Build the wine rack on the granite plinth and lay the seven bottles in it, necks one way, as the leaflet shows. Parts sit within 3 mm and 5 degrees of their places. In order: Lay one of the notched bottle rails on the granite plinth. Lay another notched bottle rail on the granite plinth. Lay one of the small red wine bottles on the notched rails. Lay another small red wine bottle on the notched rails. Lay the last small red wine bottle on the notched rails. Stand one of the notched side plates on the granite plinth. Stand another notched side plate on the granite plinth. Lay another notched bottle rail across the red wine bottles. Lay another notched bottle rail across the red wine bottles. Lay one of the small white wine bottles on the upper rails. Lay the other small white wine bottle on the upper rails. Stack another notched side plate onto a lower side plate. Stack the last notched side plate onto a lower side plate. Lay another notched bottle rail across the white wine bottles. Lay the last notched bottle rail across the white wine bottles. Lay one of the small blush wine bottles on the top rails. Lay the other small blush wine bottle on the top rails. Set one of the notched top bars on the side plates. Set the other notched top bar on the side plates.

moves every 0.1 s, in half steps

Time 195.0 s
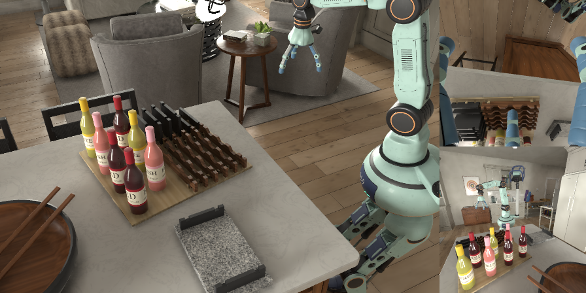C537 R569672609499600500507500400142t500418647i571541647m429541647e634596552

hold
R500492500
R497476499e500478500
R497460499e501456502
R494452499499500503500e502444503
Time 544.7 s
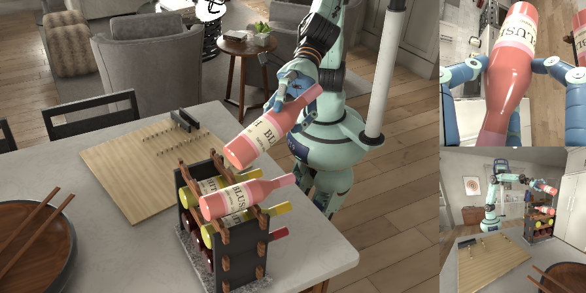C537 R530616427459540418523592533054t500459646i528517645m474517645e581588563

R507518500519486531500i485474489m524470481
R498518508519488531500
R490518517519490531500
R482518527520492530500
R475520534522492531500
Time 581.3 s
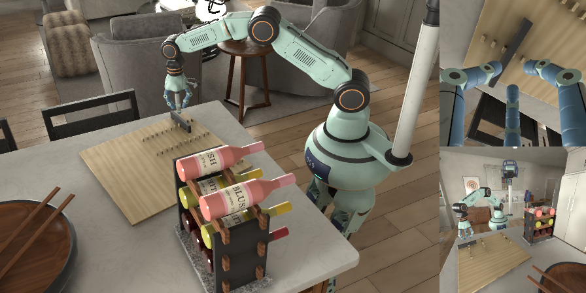C537 R454713600500600499419500441032t500476647i521512647m479512647e534623581

R503542498501498502500
R501556497
R499558498
R500548500
R503534501
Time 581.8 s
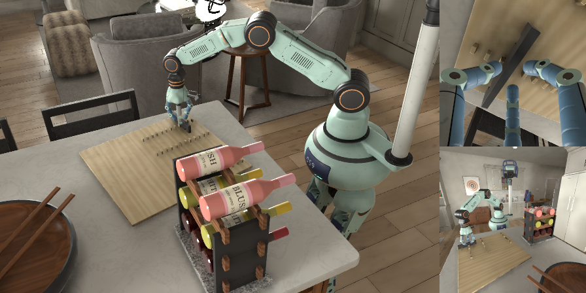C537 R454727600500600500419500441032t500476647i521512647m479512647e531627581

R502520499
R500506500
hold
hold
Rt500506500i494497500m506497500
Rt500506499i496498499m504498499
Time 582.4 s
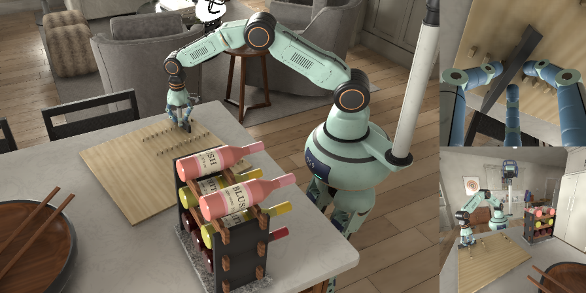C537 R454728600500600500419500441027t500479647i519511647m481511647e531628581

Rt500514494i483490491m517490491
Rt500505500i495497500m505497500
Rt500498501m497501501
Rt500497501m493503503
Rt500503499i499498500m501499500
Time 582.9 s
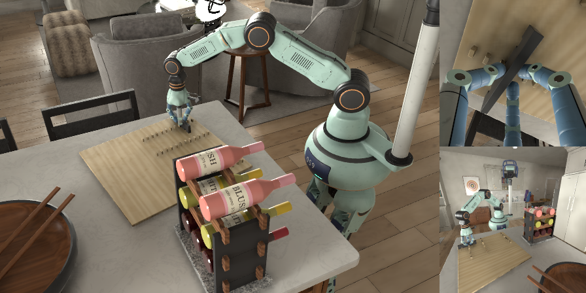C537 R454728600500600500419500441019t500481647i512508647m484509646e531628581

Rt500516493i484490489m519489490
Rt500527485i471483476m532482477
Rt500531480i468480470m532480471
R500496500i475481476m524482477
R499478498t500529481i474482475m526482475
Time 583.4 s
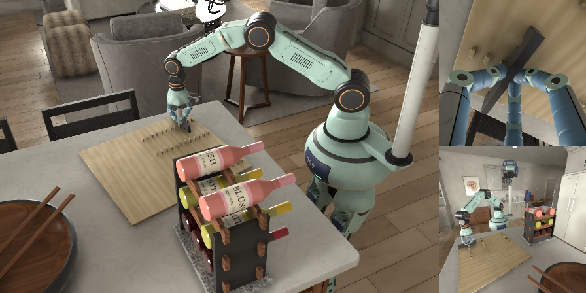C537 R454728600500600500419500441005t500484646i505506642m495506642e531628581

R502456499500502500500i475482476m526482476
R515444494503510501500t500528482m525482476
R531442488503520501500m525482477
R545442481504530502500i475482477
R555440477504534502500
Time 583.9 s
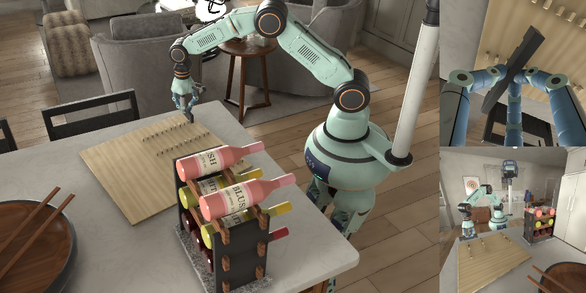C537 R462713597498600503410500456005t500485646i505506643m495506643e539616578

R558440475504536502500
R556442476504538502500
R556444476504538502500i476482477
R557444477502536503500m524483477
R557442477502536503500t500527483
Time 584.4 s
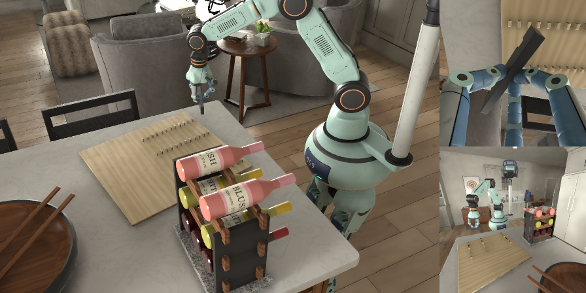C537 R475698592496600506401497485005t500485646i505506643m495506642e556599572

R557442477502536503500m524483478
R556442476502538503500
R556444476502536503500
R553448478502534503500
R548454482502530503500
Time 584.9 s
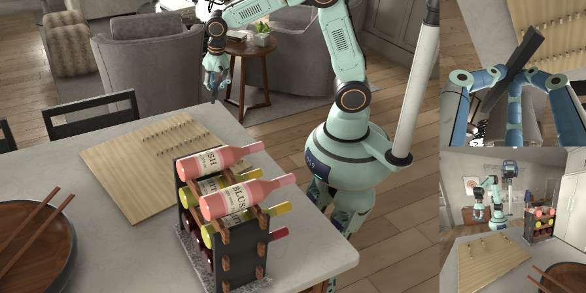C537 R492682585494599511403492522005t500484646i505506643m495506642e574589566

R536464485502524503500
R525474490501518502500
R513486494
hold
hold
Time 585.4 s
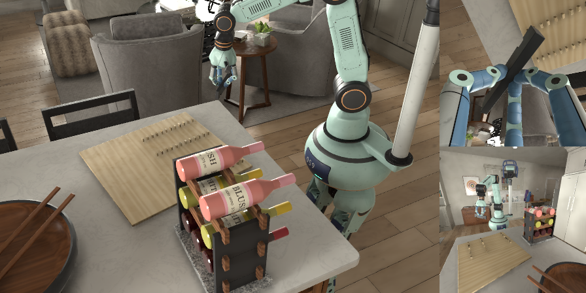C537 R497677583494599512406490532005t500484646i505506643m495506642e582586564

hold
hold
B500501500
B500503500
B500505500
B500507500
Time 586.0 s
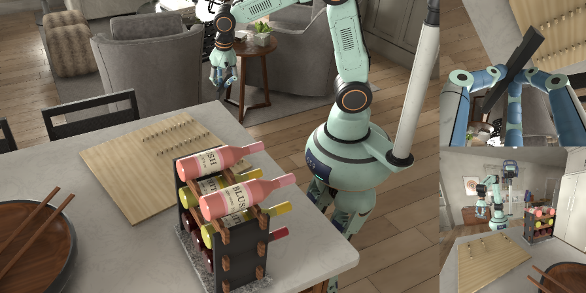C537 R497677582494599512406491532005t500484646i505506643m495506642e582586563

B500509500
B500511500
B500513500
B500515500
B500517500
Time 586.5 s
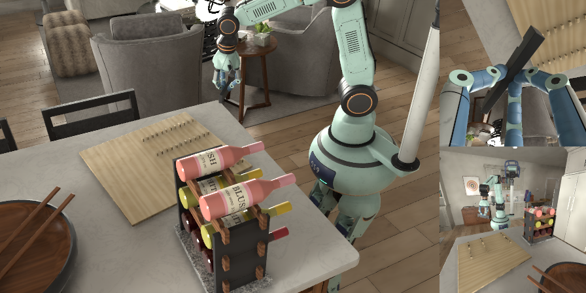C537 R500677576494599512406491532005t500484646i505506643m495506642e585586558

B499519500
B499521500
B500523500
B500524500
B500525500
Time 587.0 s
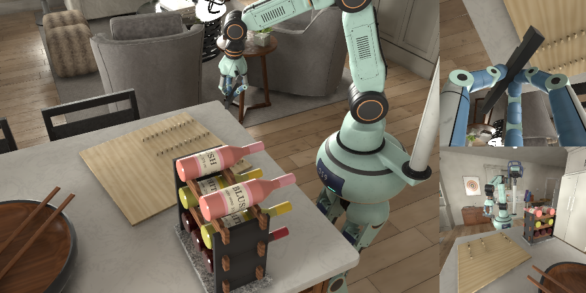C537 R505677566494599512406491532005t500484646i505506643m495506642e590586547

B500527500
B500529500
B499530500
B499531499
B500533499
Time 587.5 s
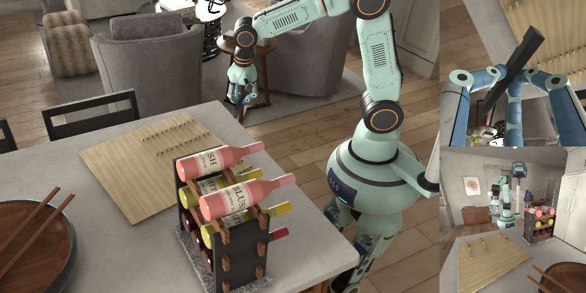C537 R512677552494599512406491532005t500484646i505506643m495506642e597586533

B500534500
B499536500
B499536500
B500537500
B500538500
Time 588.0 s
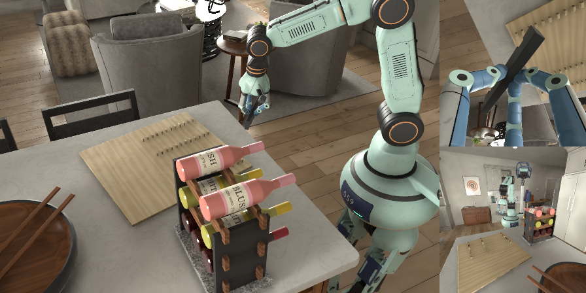C537 R522677533494599512406491532005t500484646i505506643m495506642e606586516

R498500501 B500539500
B499539500
B499539500
B499540500
B500541500
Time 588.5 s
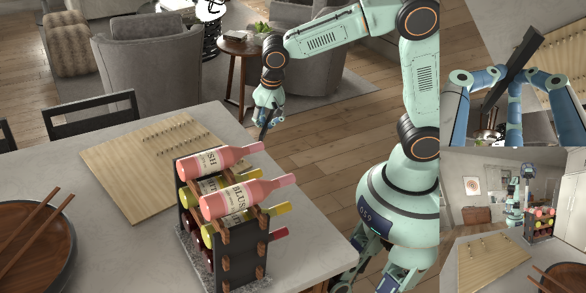C537 R530677516494599512406491532005t500484646i505506643m495506642e615586497

B500541500
B500541499
B499541499
B499540500
B499540500
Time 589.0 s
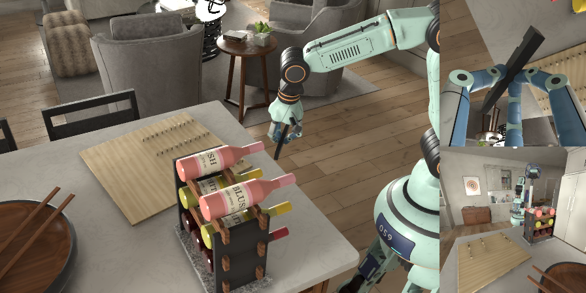C537 R540677496494599512406491532005t500484646i505506643m495506642e625586477

B500540500
B500540500
B500540500
B499539500
B499538500
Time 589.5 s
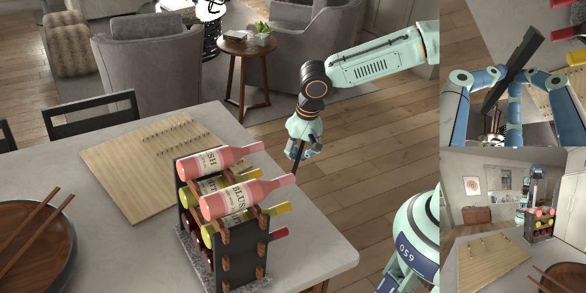C537 R550677474494599512406491532005t500484646i505506643m495506642e634586457

B500537500
B500536500
B500535500
B499534500
B499533500
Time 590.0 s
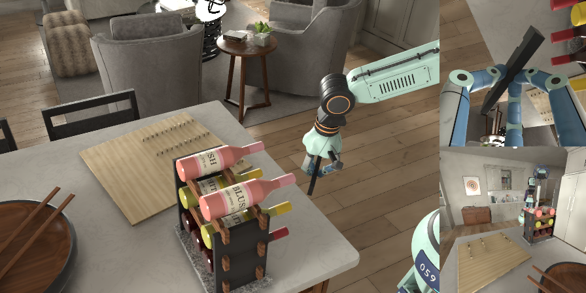C537 R559677457494599512406491532005t500484646i505506643m495506642e643586440

B500531500
B500530499
B500529499
B499527500
B499526500
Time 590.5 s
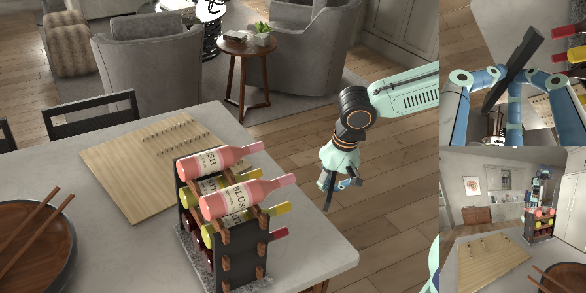C537 R566677443494599512406491532005t500484646i505506643m495506642e650586425

B500524500
B500522500
B500520500
B500519500
B500517500
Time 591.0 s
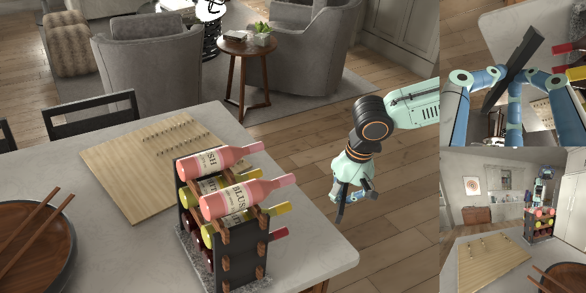C537 R571677433494599512406491532005t500484646i505506643m495506642e655586415

B500515500
B500513500
B499511500
B499509500
B500507500
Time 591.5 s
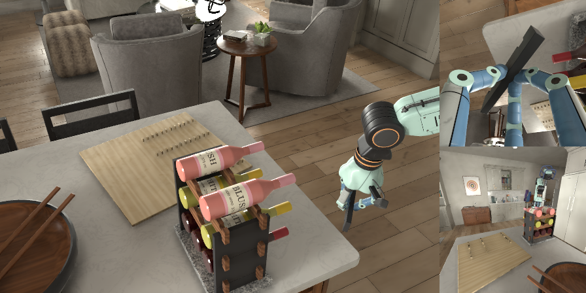C537 R573677428494599512406491532005t500484646i505506643m495506642e658586409

R500500500 B500505500
B500503500
B502502500
B512502500
B528502500
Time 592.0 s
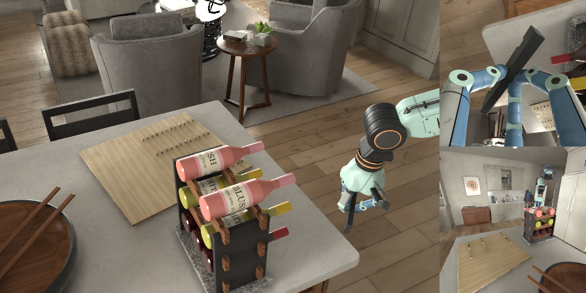C537 R572677425494599512406490532005t500484646i505506643m495506642e657586406

B542503500
B550505499
B549505499
B540504500
B526502500
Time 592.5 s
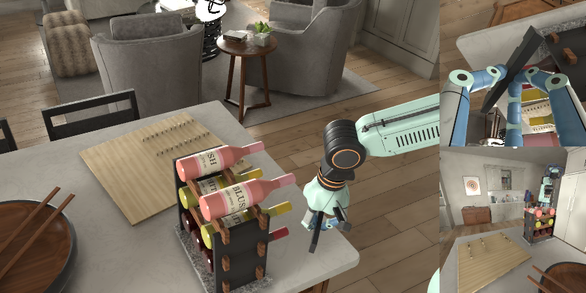C537 R550677412495599512406491532005t500484646i505506643m495506642e637586394

hold
hold
hold
hold
hold
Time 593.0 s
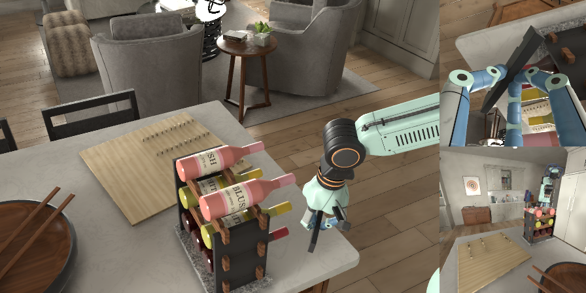C537 R550677413494599512406491532005t500484646i505506643m495506642e635586393

hold
hold
hold
R489482495501508502500
R475462488502516503500
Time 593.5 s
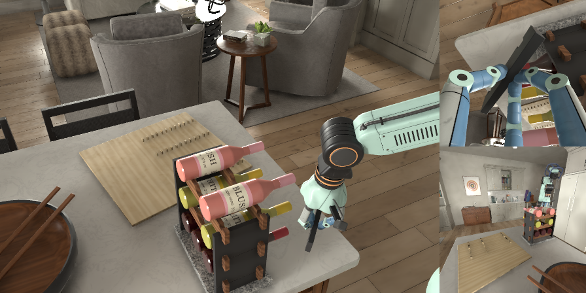C537 R549676412494599512407490535005t500484646i505506643m495506642e635586393

R463448484501524504500
R451442485502530506500
R442444489503534508500
R433448490503536508500
R428454494501538509500
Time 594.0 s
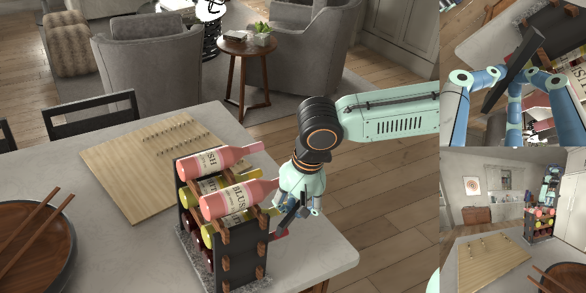C537 R533660408492598516423484562005t500484646i505506643m495506642e626589392

R426460498501536509500
R425466501502536511500
R423470502502536511500
R426474502502534511500
R432480503501530509500
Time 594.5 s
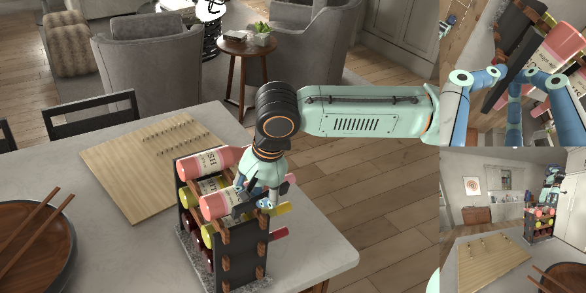C537 R515652408491598520446478581005t500484646i505506643m495506642e607600393

R449486504500522507500
R465494502502516506500
R482498502
hold
hold
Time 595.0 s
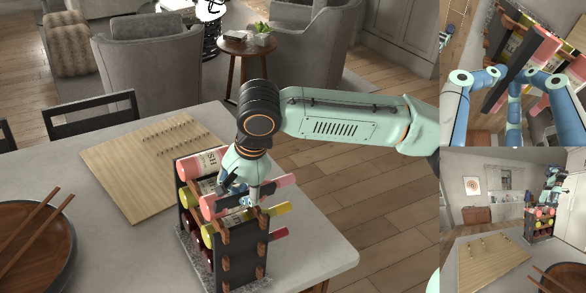C537 R507650409490597522458476587005t500484646i505506643m495506642e598607393

hold
R497514502496500498500
R492532503495498496500
R492542506495498496500
R493542505498498497500
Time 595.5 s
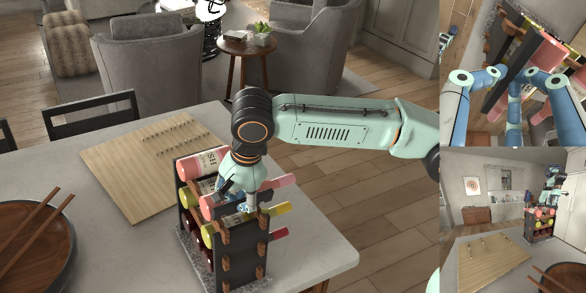C537 R506655409491598519457479588005t500484646i505506643m495506642e597609394

R498538501499500498500
R500530500
R502514499
hold
R500500500
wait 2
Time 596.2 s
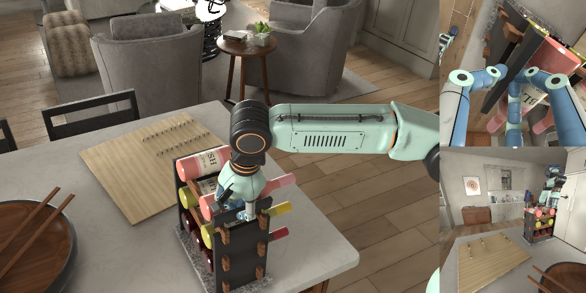C537 R505662410492598519457480588005t500484646i505506643m495506642e597609394

hold
R500502500497500499500
R500506500
R499510503
R499510503
R498510501
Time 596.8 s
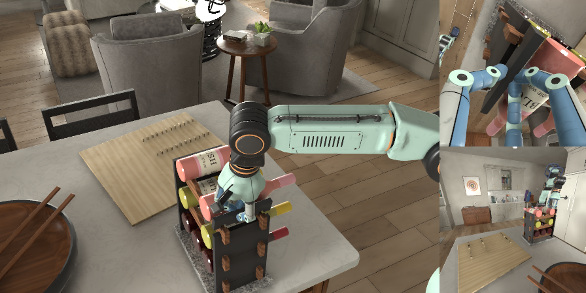C537 R505664410492598518456481588005t500484646i505506643m495506642e597609395

R500510500
R500510500
R500510500
R500510500
R500500500
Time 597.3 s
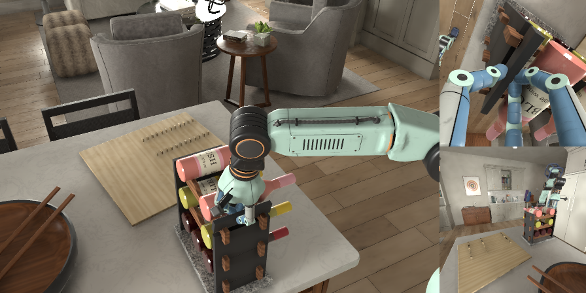C537 R505666410492598518457481588005t500485646i505507643m495506642e597609394

hold
hold
hold
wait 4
R501500497
hold
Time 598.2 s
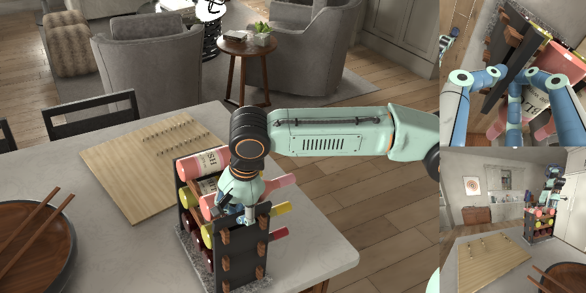C537 R505666410492598518457481588005t500485646i505507643m495506643e597609394

R501500497
R502500496
hold
R501500497
hold
R500500500
R499502503
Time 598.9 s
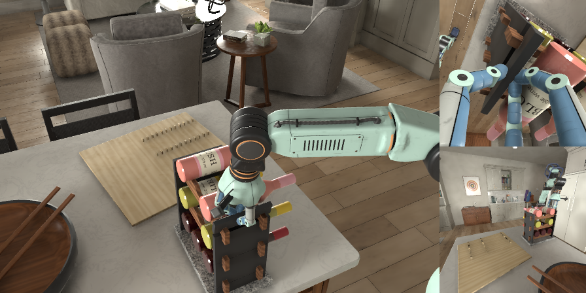C537 R505666409492598518456481588005t500485645i505507643m495507643e597608394

R499504503
R498506501
hold
R500502500
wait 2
Rt500516492i485489489m515490489
R498502501t500502499i498499499m502499499
